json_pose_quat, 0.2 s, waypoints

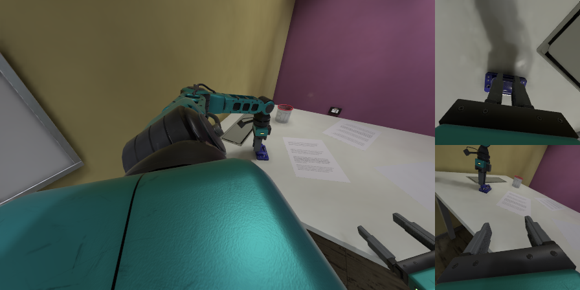R 482 148 114, 20 95 -26, 89 -6 45, 72. L 381 591 40, 1 0 -100, 30 95 0, 22. Camera 60 83 490, 19 77 -61, 97 -24 0
{"right": {"position": [0.482, 0.148, 0.114], "rotation": [0.258, -0.477, -0.634, -0.551], "gripper": 0.072}, "left": {"position": [0.381, 0.591, 0.040], "rotation": [0.004, 0.152, 0.988, 0.001], "gripper": 0.022}}

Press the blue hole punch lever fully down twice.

{"right": {"position": [0.483, 0.148, 0.114], "rotation": [0.259, -0.477, -0.635, -0.550]}, "left": {"position": [0.382, 0.590, 0.044], "rotation": [-0.002, 0.153, 0.988, 0.001]}}
